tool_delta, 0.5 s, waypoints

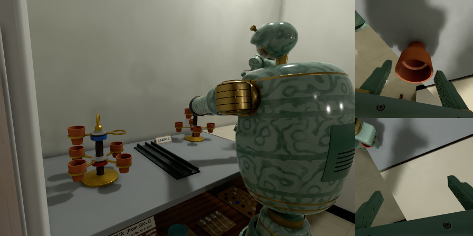R 467 91 1202, 0 100 1, -50 -1 87, 110. L 449 345 1011, 35 93 -3, 10 0 99, 72. Base. Camera 408, 1 20 98, 100 -4 0

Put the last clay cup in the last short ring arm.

R500500500 L503500508500500500500 B500500500
